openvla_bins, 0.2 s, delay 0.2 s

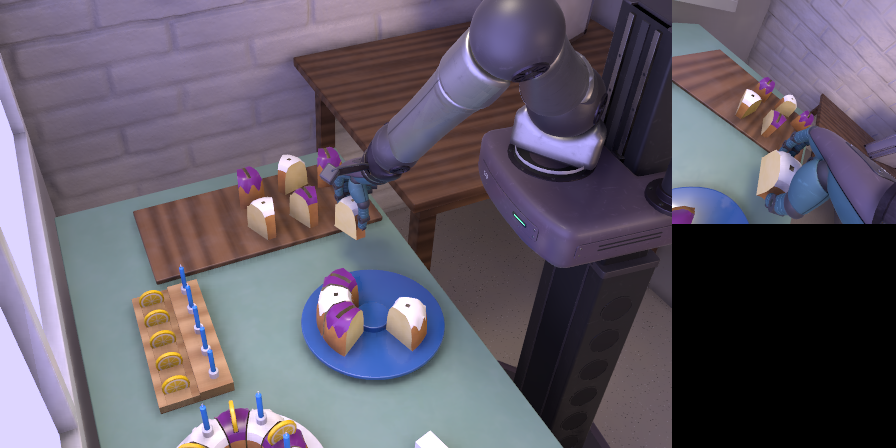R 31 -24 1284, 0 76 66, -42 -59 69, 54, tips 15 10 125, 23 80 126, 6 80 125, -10 42 59, -22 40 54. Base. Camera 945, 0 -76 -65

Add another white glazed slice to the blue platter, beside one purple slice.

129 141 109 128 129 129 103 128 128 128 128 128 128 128 128 128 128 128 128 128 128 128 128 128 128
